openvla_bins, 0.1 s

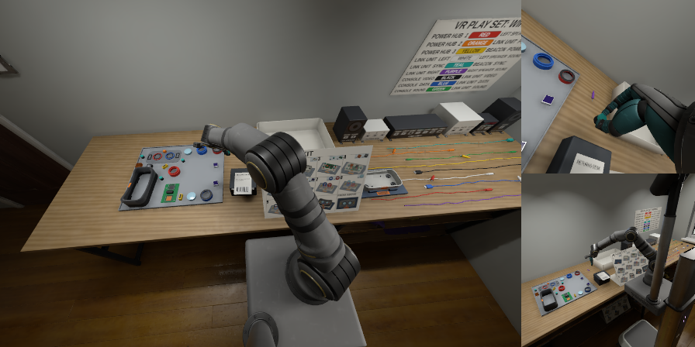R -140 -96 776, -1 57 82, 21 -80 56, 4, tips 13 27 104, 13 50 106, 5 38 53. Base. Head -5 55. Camera 1538, 0 -57 -82

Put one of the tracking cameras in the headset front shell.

146 120 123 128 122 121 0 128 128 128 128 128 128 128 128 128 128 128 128 128 128
